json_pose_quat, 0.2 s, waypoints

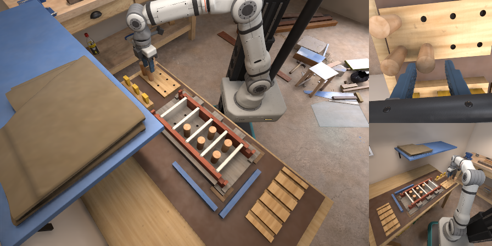R 44 -544 119, 0 -1 -100, 74 67 0, 41. Base. Camera 671 -382 683, -49 0 -87, 2 100 -1
{"arm": {"position": [0.044, -0.544, 0.119], "rotation": [0.001, 0.405, 0.914, -0.003], "gripper": 0.041}, "base": [0.000, 0.000, 0.000]}

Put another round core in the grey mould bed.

{"arm": {"position": [0.039, -0.548, 0.102], "rotation": [0.002, 0.404, 0.915, -0.004]}}
